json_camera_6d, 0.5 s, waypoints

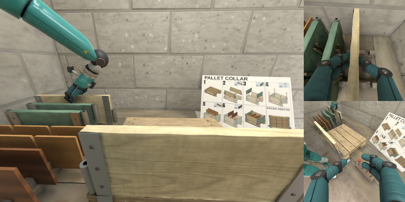R 446 -46 82, -57 42 70, 67 -26 70, 34, tips 0 -26 146, 12 25 147, -12 25 147. L -372 -12 489, -66 70 27, 3 -34 94, 13, tips 0 15 145, 12 -16 146, -12 -16 146. Base. Head 31 21. Camera 1077, 0 -94 -35
{"right": {"position": [0.446, -0.046, 0.082], "rotation": [-0.475, -0.870, 0.131, 0.668, -0.260, 0.697], "gripper": 0.034, "thumb": [0.000, -0.026, 0.146], "index": [0.012, 0.025, 0.147], "middle": [-0.012, 0.025, 0.147]}, "left": {"position": [-0.372, -0.012, 0.489], "rotation": [-0.752, -0.625, -0.207, 0.025, -0.342, 0.940], "gripper": 0.013, "thumb": [0.000, 0.015, 0.145], "index": [0.012, -0.016, 0.146], "middle": [-0.012, -0.016, 0.146]}, "base": [0.000, 0.000, 0.000], "head": [0.549, 0.359]}

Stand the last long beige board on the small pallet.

{"right": {"position": [0.446, -0.046, 0.081], "rotation": [-0.475, -0.870, 0.130, 0.668, -0.260, 0.697], "gripper": 0.034, "thumb": [0.000, -0.026, 0.146], "index": [0.012, 0.025, 0.147], "middle": [-0.012, 0.025, 0.147]}, "left": {"position": [-0.369, -0.115, 0.451], "rotation": [-0.757, -0.619, -0.207, 0.029, -0.349, 0.937], "gripper": 0.000, "thumb": [0.000, -0.015, 0.127], "index": [0.012, 0.011, 0.133], "middle": [-0.012, 0.010, 0.134]}, "base": [0.000, 0.000, 0.000], "head": [0.549, 0.359]}
